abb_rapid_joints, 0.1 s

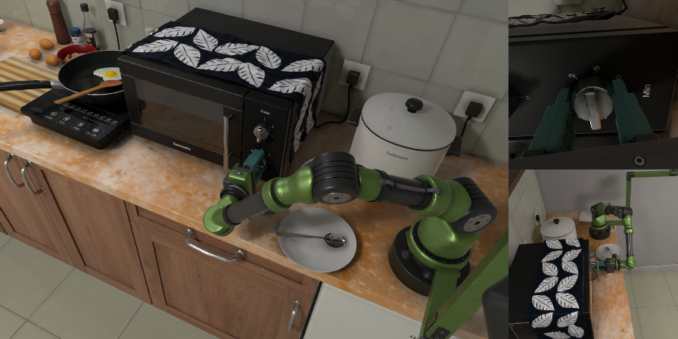R joints -40 65 -22 82 -93 108 9, 463 -6 97, 10 -100 0, -12 -1 -99, 39. Camera 149 651 768, 32 -65 -69, -87 -49 6
MoveAbsJ [-40.4,65.3,-22.2,82.1,-93.0,108.1,9.1], vmax, fine, tool0;
g_MoveTo 39.0;

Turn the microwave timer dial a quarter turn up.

MoveAbsJ [-40.3,65.3,-22.3,81.8,-92.9,108.0,17.1], vmax, fine, tool0;
g_MoveTo 29.3;
